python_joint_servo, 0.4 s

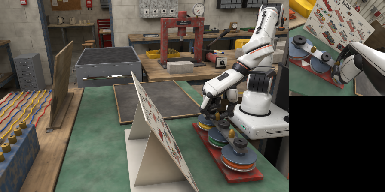R joints -51 3 106 -54 62 55, 482 373 90, 0 0 -100, 100 -3 0, 2, tips 27 50 154, 26 83 155, 9 64 89, -15 61 79, -31 59 72. Torso joints 347. Base. Camera 853 1091 501, -12 -92 -37, -99 14 -3
arm.servo_j([-0.891, 0.050, 1.856, -0.940, 1.077, 0.955])
arm.gripper.move(0.002)
arm.move_thumb(0.027, 0.050, 0.154)
arm.move_index(0.026, 0.083, 0.155)
arm.move_middle(0.009, 0.064, 0.089)
arm.move_ring(-0.015, 0.061, 0.079)
arm.move_little(-0.031, 0.059, 0.072)
torso.move(0.347)
base.move(0.000, 0.000, 0.000)

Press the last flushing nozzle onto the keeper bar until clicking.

arm.servo_j([-0.896, 0.065, 1.875, -0.955, 1.058, 0.987])
arm.gripper.move(0.001)
arm.move_thumb(0.029, 0.066, 0.147)
arm.move_index(0.029, 0.067, 0.146)
arm.move_ring(-0.015, 0.062, 0.079)
arm.move_little(-0.030, 0.059, 0.073)
